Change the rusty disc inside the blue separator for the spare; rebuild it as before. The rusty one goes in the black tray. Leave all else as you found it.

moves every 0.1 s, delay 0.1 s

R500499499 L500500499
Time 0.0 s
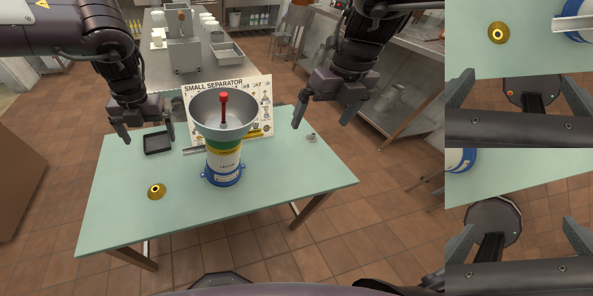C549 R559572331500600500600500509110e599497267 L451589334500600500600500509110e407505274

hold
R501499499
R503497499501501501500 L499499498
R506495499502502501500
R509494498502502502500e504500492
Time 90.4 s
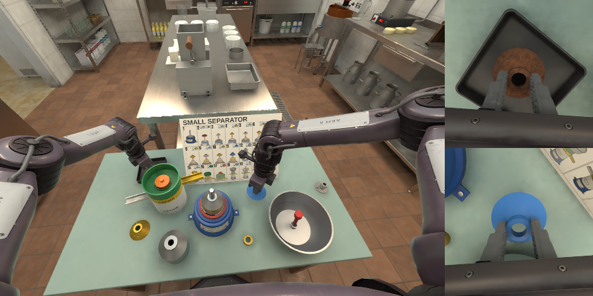C549 R536660335500600501554499584030e590548306 L417674369512599510566500425031e412566295

hold
hold
L500498498
hold
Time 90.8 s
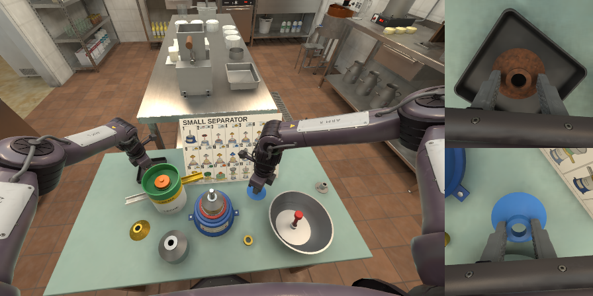C549 R536660335500600500554500584030e590548306 L418675369512599510566500425046e412567295

hold
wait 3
L500498497
hold
hold
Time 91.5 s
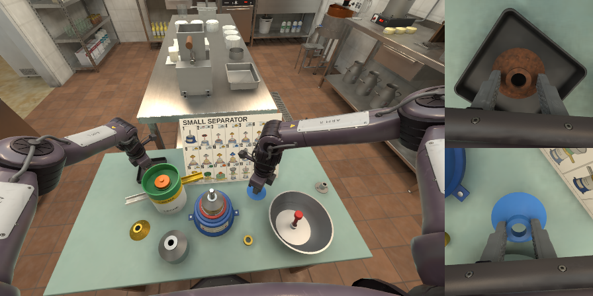C549 R536660335500600501554500584030e590548306 L417674368512599510566500425046e412566295

hold
L500493497
L499486496
L498476496
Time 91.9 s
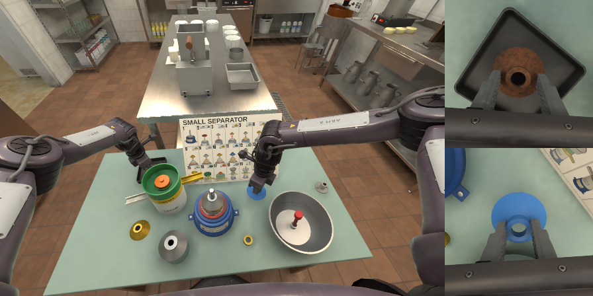C549 R536660335500600501554500584030e590548306 L417673368512599510566500425046e410564294

L497469495
L495466491
L494468485500498500500
L491470475500495500500
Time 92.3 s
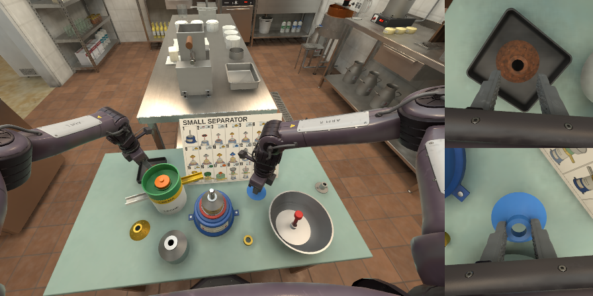C549 R536660335500600501554500584030e590548306 L415660365512599510566500425046e401555289

L490472464501491500500e465478470
L491476456502487500500
R500499499500500500500 L493481452503484500500
L497487450503483500500
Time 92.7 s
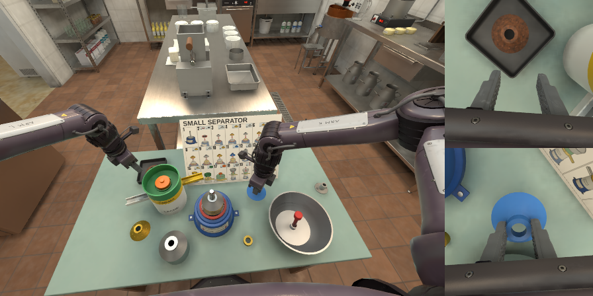C549 R536661335500600500554500584030e590549306 L411650350509598515577502437046e383549271

L500491450503482499500
L503496450503483499500
L506501449503483499500
L509506450504483498500
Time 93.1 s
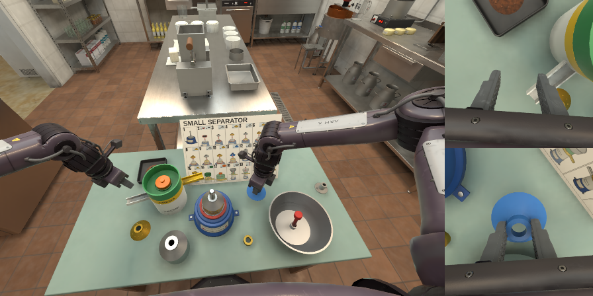C549 R536661335500600500554500584030e590549307 L411647328505597522592504460046e373551250

L511511452504483498500
L514516454504483498500
R501500499 L516520457504483498500
L516523464504485497500
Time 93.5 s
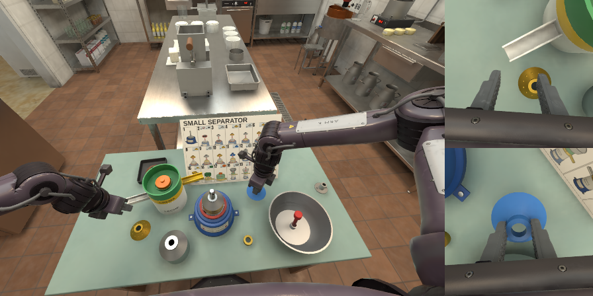C549 R536661335500600500554500584030e590549307 L416651310501596529598504483046e370554237

L515524472504487497500
L510520483503491498500e500507500
L506513493501495499500e500507505
L503506498
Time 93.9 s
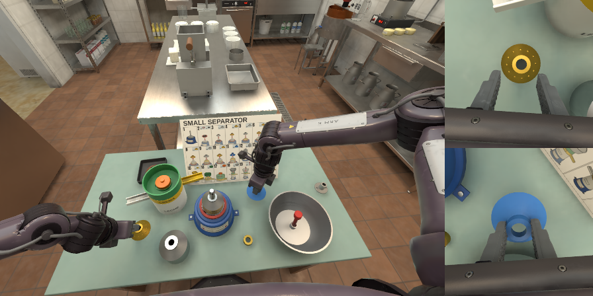C549 R536660335500600500554500584030e590548307 L421661298498594534600500504046e370557233

L501502499500499500500
hold
L501499499
hold
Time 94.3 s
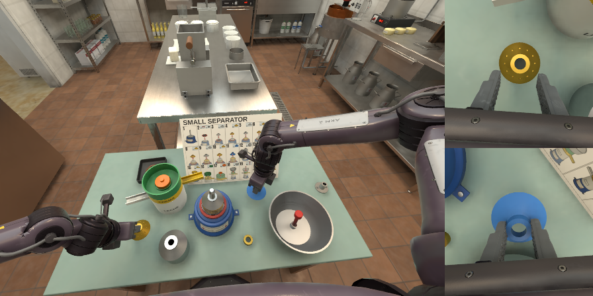C549 R536660335500600500554500584030e590548307 L422662297498594534600500505046e370557234

L501503501
L501508504
L501515506
L500520508
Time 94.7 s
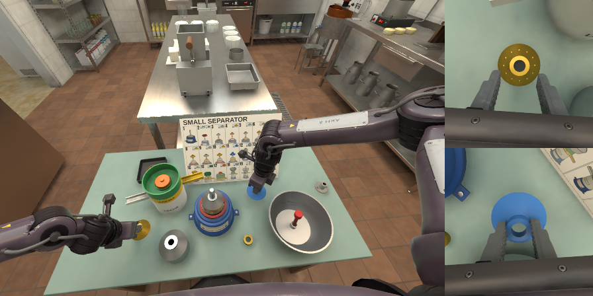C549 R536660335500600500554500584030e590548307 L422666299498594534600500505046e371558238

L500521507
L500517506e502509512
L500512504
L500507501
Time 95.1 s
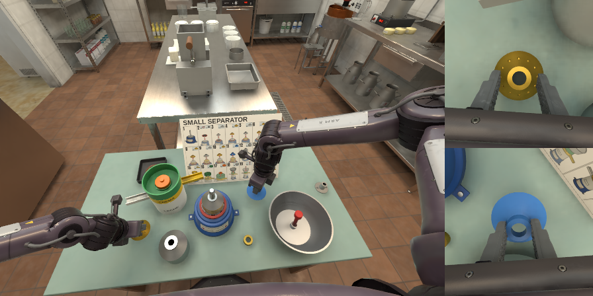C549 R536660335500600500554500584030e590548306 L422674302498594534600500505046e372561242

L501502501
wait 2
L501499499500500500460
L501499499500500500460
L500499499501500500460
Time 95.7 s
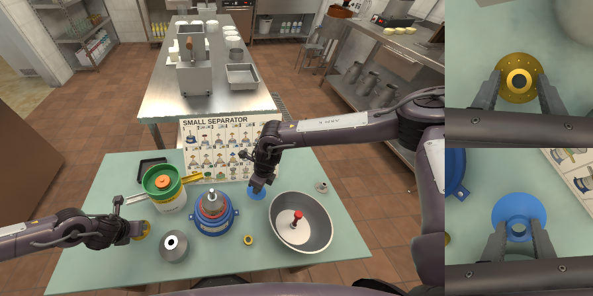C549 R536660335500600500554500584030e590548307 L422675303498594534600500505046e372562244

hold
L500500498500500500460
L501500499500500500490
L501500499500500500490
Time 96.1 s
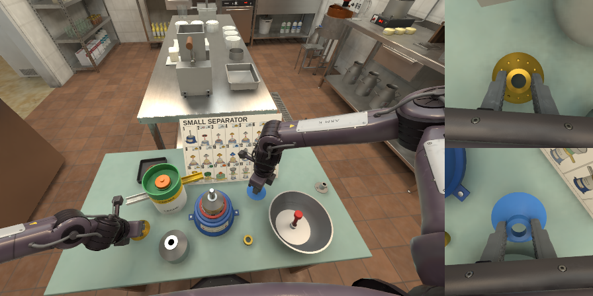C549 R536660335500600500554500584030e590548307 L422675303498594534600500505031e372562244

L501500499500500500490
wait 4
L500493499
L502484499
L509472498500502500500
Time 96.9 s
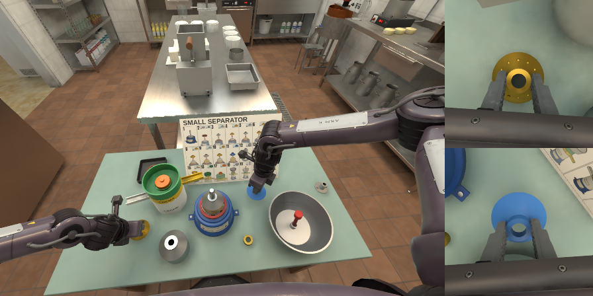C549 R536660335500600500554500584030e590548307 L422672302498594534600500505031e372561242

L517462496500504500500
L526457495500508500500
L533455496500513500500
L537456497500517500500
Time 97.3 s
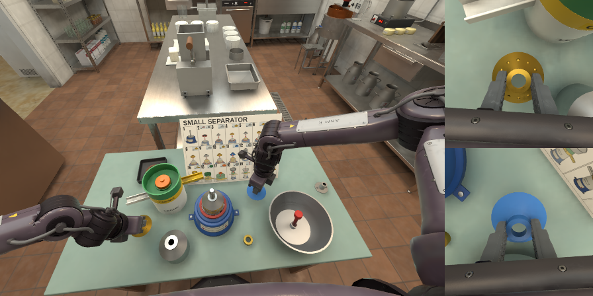C549 R536660335500600500554500584030e590548307 L432654301503594534600499493031e371558240

L538458499500518501500e505491528
L540460500500518501500e508487538
L541461501500518500500
L543463503500519500500
